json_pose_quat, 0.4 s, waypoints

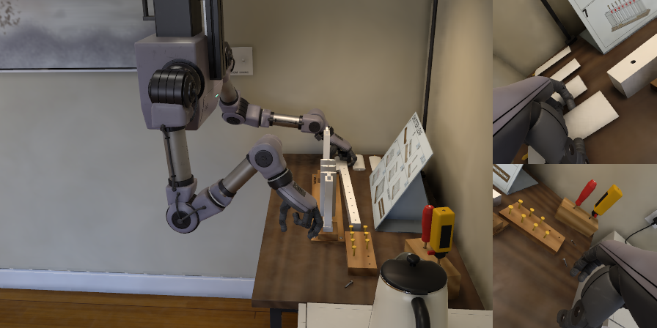R 370 -287 156, -13 -5 -99, 99 0 -13, 54, tips 15 12 124, 24 81 126, 5 81 125, -11 40 66, -27 38 59. L 459 543 -2, 1 -1 -100, -100 -7 0, 26, tips 15 -19 108, 24 -76 109, 5 -44 71, -11 -40 63, -27 -38 56. Base. Camera 500 -1547 853, -19 91 -37, 98 19 -3
{"right": {"position": [0.370, -0.287, 0.156], "rotation": [0.027, -0.706, -0.705, 0.065], "gripper": 0.054, "thumb": [0.015, 0.012, 0.124], "index": [0.024, 0.081, 0.126], "middle": [0.005, 0.081, 0.125], "ring": [-0.011, 0.040, 0.066], "little": [-0.027, 0.038, 0.059]}, "left": {"position": [0.459, 0.543, -0.002], "rotation": [0.001, 0.733, -0.680, 0.004], "gripper": 0.026, "thumb": [0.015, -0.019, 0.108], "index": [0.024, -0.076, 0.109], "middle": [0.005, -0.044, 0.071], "ring": [-0.011, -0.040, 0.063], "little": [-0.027, -0.038, 0.056]}, "base": [0.000, 0.000, 0.000]}

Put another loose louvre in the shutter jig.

{"right": {"position": [0.369, -0.287, 0.156], "index": [0.024, 0.082, 0.126], "middle": [0.005, 0.082, 0.125]}, "left": {"position": [0.457, 0.543, 0.029], "rotation": [0.001, 0.733, -0.680, 0.003], "gripper": 0.011, "thumb": [0.016, -0.027, 0.107], "index": [0.023, -0.068, 0.107], "middle": [0.005, -0.044, 0.066], "ring": [-0.011, -0.040, 0.059], "little": [-0.027, -0.039, 0.053]}}
